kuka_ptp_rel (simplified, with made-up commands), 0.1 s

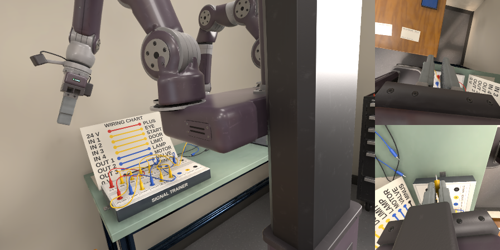R joints -8 26 45 97 31 6 63, 405 -129 980, 10 7 -99, -99 -7 -11, 11. L joints 27 19 -11 143 -54 28 -69, 305 407 1177, 0 43 -90, 100 1 0, 18. Torso joints 873. Base. Camera -330 429 1240, 82 -54 -22, -57 -81 -12

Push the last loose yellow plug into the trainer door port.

R: PTP_REL {A1 0.57, A2 -2.63, A3 4.22, A4 -2.49, A5 3.43, A6 2.00, A7 -3.28}
R: GRIP(0.0)
L: PTP_REL {A1 -0.06, A2 0.18, A3 0.00, A4 -0.19, A5 0.09, A6 0.07, A7 -0.05}
